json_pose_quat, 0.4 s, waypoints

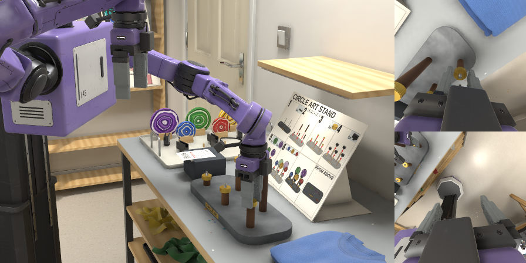R 336 -255 430, 0 0 -100, 0 -100 0, 94. L 565 -42 104, 0 0 -100, -33 -95 0, 38. Base. Camera 707 -1243 665, -22 93 -30, 97 23 0
{"right": {"position": [0.336, -0.255, 0.430], "rotation": [0.000, -1.000, 0.000, 0.000], "gripper": 0.094}, "left": {"position": [0.565, -0.042, 0.104], "rotation": [0.000, -0.986, 0.166, -0.001], "gripper": 0.038}, "base": [0.000, 0.000, 0.000]}

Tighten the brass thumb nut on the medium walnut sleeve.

{"right": {"position": [0.336, -0.255, 0.429]}, "left": {"position": [0.565, -0.042, 0.103], "rotation": [0.001, -0.936, -0.352, 0.000]}}
